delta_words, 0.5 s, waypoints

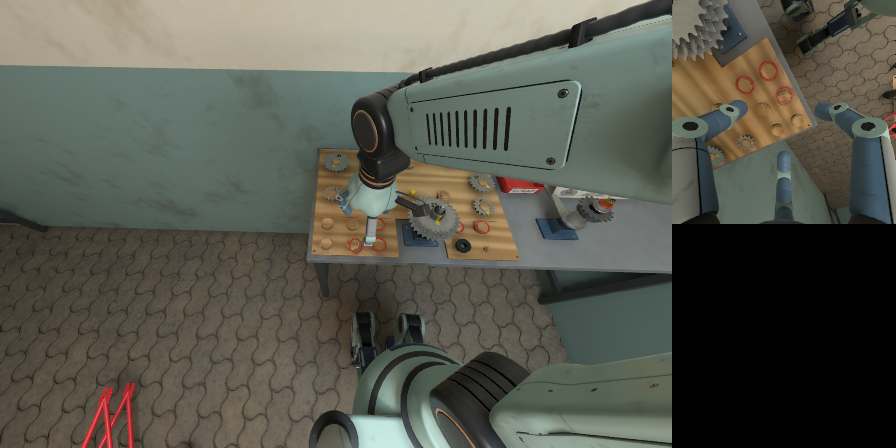R 66 435 238, 0 100 0, -87 0 -49, 80, tips 0 -54 147, 41 24 147, -38 22 145. Base. Camera 1398, 0 89 46, 100 0 0

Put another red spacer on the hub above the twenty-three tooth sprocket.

R close 31t500520488i487492486m512494487 B500500500
